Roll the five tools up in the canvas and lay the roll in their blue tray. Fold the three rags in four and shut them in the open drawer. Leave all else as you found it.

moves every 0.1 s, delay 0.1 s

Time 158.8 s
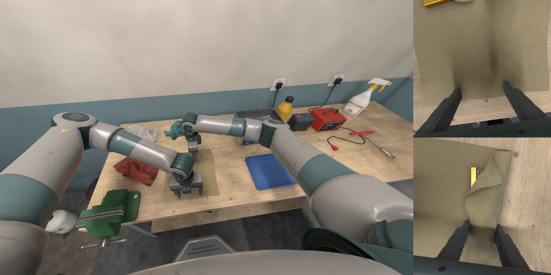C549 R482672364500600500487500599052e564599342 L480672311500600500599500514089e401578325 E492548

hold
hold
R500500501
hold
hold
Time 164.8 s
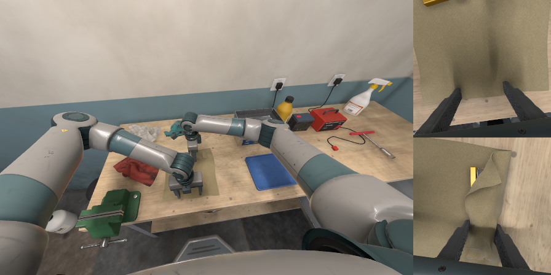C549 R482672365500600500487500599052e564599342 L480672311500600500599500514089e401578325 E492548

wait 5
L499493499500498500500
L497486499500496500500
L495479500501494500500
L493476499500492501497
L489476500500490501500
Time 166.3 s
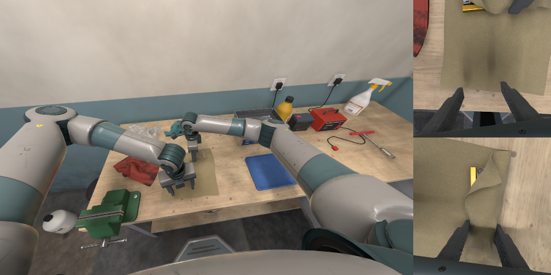C549 R482672365500600500487500599052e564599342 L472659312500600500594500535079e391570322 E492548

L457482509500478500500e456482473
L458482510500477500496
L461484512500477500500
L465485513500478501500
L470487515500479501500
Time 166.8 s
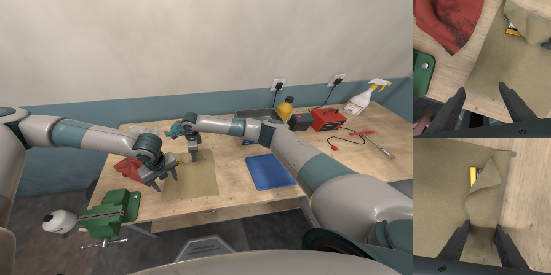C549 R482672365500600500487500599052e564599342 L455652316500600500578500562072e373563311 E492548

R501499500501500500500 L476489516499479501500
R501499500502500500500 L480490519498479501500
R501498500504500501500 L482490522497478501496
R500498500505500501500 L482490525495477501500
R500497499506500501500 L483490526494476501500
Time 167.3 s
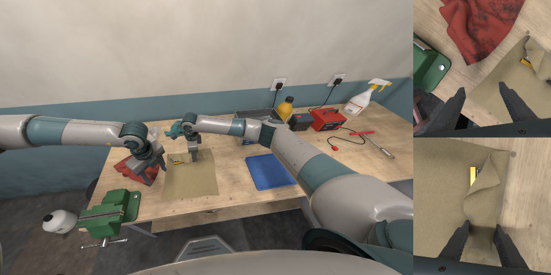C549 R483672365500600502487498599051e565599342 L444648324500600498556502583068e365560304 E492548

R500496499507500501500 L484491528493476501500
R500495499508500501494 L485492528492477501500e504495504
R501495500509499502500 L487493530491478501500e508495508
R501494500510499502500 L489493530491480501497
R501494500511499502500 L491494530491482501497
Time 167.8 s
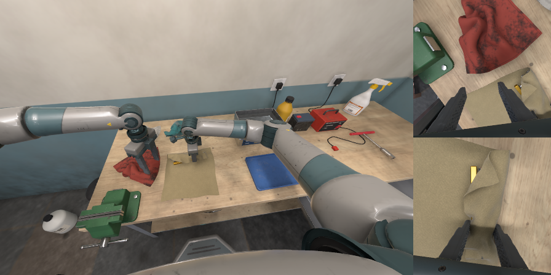C549 R482671365499599512487488598049e567600342 L437644336501599487525512596068e365558304 E492548

R501494499511500502500 L492496530491484501500
R500493498512500502500 L495498531490486502500
R500493498513500502500 L499499532490487502500
R501493498516500503500 L506499534488489502500
R502492498518500503500 L511499536487490502500
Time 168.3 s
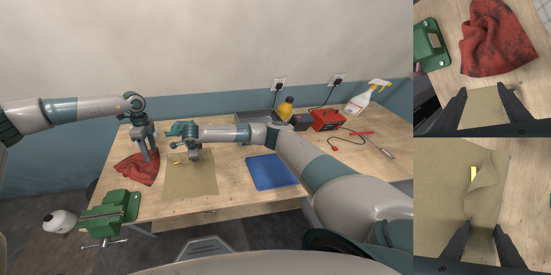C549 R482670365497596528487472595049e570601341 L434643349504596473502527596065e371559310 E492548

R502491497520500503500 L517499535487491502500
R502491496521500503500 L521499533488492502500
R501491495521500503500 L524499525491495501500
R501491495520500503500 L527499517493497501500
R500491494519499503500 L531501509496499501500
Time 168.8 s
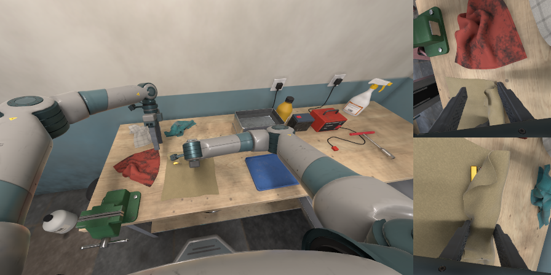C549 R483667364493584554489446583049e571605338 L440643363507589456489545589065e391563322 E492548

R500492494519499503500e498511495 L535504504497499501500
R500493494519499503500e497511495 L540508499
R501494494519500503500e496512495 L543511497499500500500
R501494494518500503500e495512494 L544513496
R501494494517500503500e495511494 L542513496499500499500
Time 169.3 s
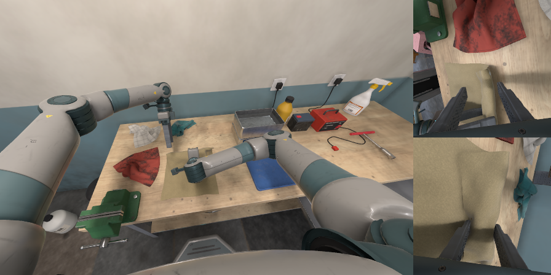C549 R483664363490566574491425565049e570609336 L454645366507587451487549586065e405566328 E492548

R501495495514500503500 L537511496
R500495496511500502500 L529509496
R500496497507500502500 L518506497
L509503497
hold
